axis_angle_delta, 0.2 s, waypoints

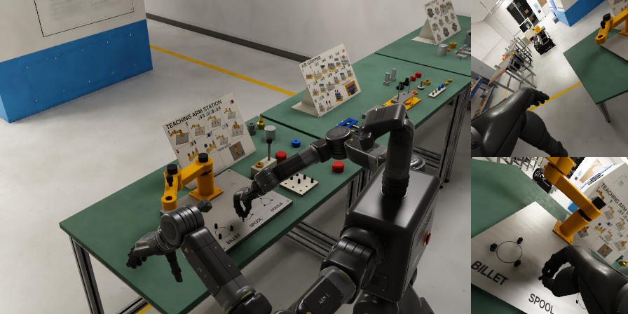R 566 -137 57, 0 0 -100, 99 -17 0, 2, tips 15 39 124, 24 56 125, 6 56 125, -10 42 56, -22 41 51. L 402 478 382, 0 0 -100, -100 1 0, 96, tips 15 12 123, 21 -106 124, 4 -106 125, -13 -107 122, -28 -104 102. Base. Camera -247 1076 1234, 48 -70 -53, -83 -55 -3

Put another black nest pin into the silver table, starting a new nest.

right position: -0.1 0.0 -0.6; rotation: 0.60 -0.76 0.27 0.1; gripper: 0.0; thumb: 0.2 1.5 -0.5; index: -0.2 -0.9 -0.3; middle: 0.0 -0.6 -0.3; ring: 0.0 -0.1 0.0; little: 0.1 -0.1 0.0
left position: 0.0 0.0 0.0
base: 0.0 0.0 0.0
